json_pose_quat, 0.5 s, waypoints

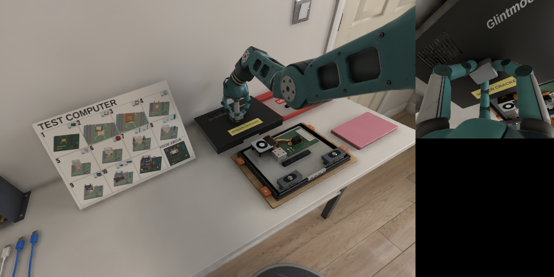R 525 382 72, 0 0 -100, -21 -98 0, 36, tips 0 -26 152, 22 13 152, -23 14 152. Base. Camera -113 183 559, 65 36 -67, 37 -92 -13
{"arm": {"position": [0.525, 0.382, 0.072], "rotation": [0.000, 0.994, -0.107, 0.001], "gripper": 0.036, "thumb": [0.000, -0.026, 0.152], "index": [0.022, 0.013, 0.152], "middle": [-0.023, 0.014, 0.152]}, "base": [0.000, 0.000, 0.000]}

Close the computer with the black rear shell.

{"arm": {"position": [0.525, 0.382, 0.079], "gripper": 0.020, "thumb": [0.000, 0.002, 0.136], "index": [-0.012, -0.007, 0.127], "middle": [0.013, -0.008, 0.126]}}
